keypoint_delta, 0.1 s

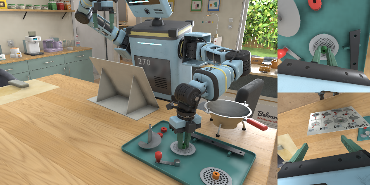R -189 56 1186, 0 100 0, 80 0 -60, 110. L 173 473 699, 0 100 1, 93 0 38, 19. Base. Camera 498, 0 35 94, 100 0 0

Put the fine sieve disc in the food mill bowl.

R500500500 L507473505483500494518500508 B500500500
